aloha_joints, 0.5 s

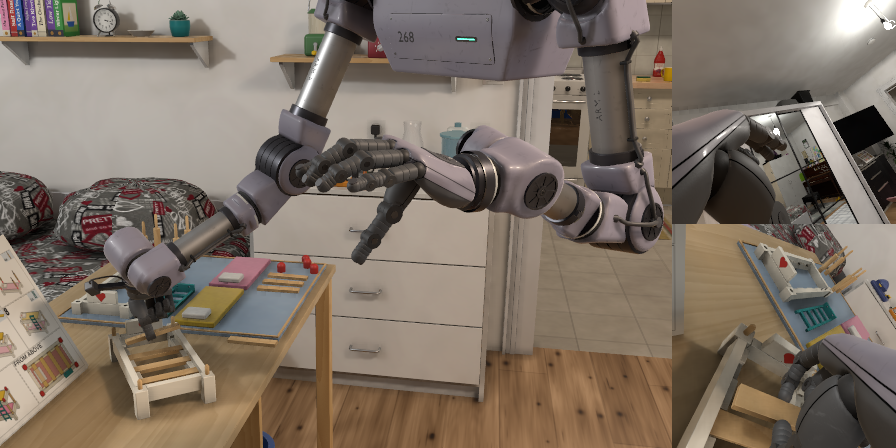R joints 16 10 48 -17 -87 115, 371 -447 68, -12 15 -98, -48 -88 -8, 7, tips 15 30 108, 22 60 109, 5 44 64, -12 42 58, -28 40 52. L joints -17 6 136 22 -26 -4, 476 232 478, 80 -27 -54, -56 -1 -83, 96, tips 15 12 123, 26 -105 124, 5 -106 125, -16 -106 122, -40 -102 103. Torso joints 659. Base. Camera 938 779 679, -62 -73 -28, -76 64 0
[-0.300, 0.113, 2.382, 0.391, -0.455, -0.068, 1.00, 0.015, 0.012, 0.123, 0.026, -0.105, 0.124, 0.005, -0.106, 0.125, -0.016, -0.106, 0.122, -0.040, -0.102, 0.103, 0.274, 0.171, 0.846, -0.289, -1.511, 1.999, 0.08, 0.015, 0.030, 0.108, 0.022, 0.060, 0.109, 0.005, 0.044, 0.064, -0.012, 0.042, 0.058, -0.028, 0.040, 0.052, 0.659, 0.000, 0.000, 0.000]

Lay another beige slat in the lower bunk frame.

[-0.300, 0.113, 2.382, 0.392, -0.456, -0.067, 1.00, 0.015, 0.012, 0.123, 0.026, -0.105, 0.124, 0.005, -0.106, 0.125, -0.016, -0.106, 0.122, -0.040, -0.102, 0.103, 0.313, 0.162, 0.735, -0.323, -1.451, 2.042, 0.00, 0.016, 0.033, 0.107, 0.022, 0.055, 0.107, 0.005, 0.044, 0.064, -0.011, 0.041, 0.058, -0.027, 0.040, 0.052, 0.659, 0.000, 0.000, 0.000]
